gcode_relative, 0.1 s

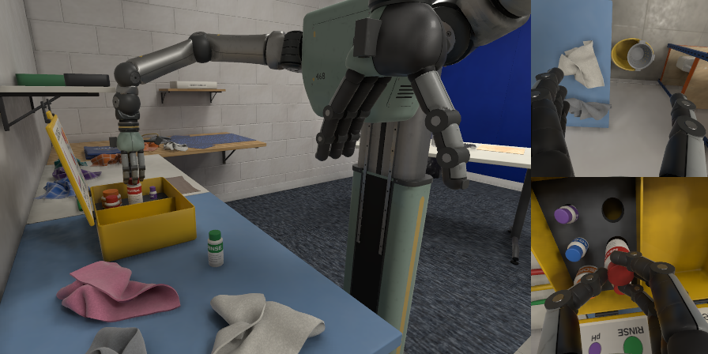R 572 -423 142, 4 7 -100, -1 100 7, 27, tips 0 -22 144, 23 -1 143, 0 23 147, -23 3 146. L 399 368 343, 0 1 -100, -2 100 1, 126, tips 0 76 145, 23 -74 147, 0 -74 147, -23 -74 147. Base. Camera 676 580 412, -49 -83 -28, -86 51 1

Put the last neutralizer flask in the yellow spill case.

T1 G91 G1 X-0.1 Y0.1 Z-3.2 A0.0 B0.0 C0.0 S12.4
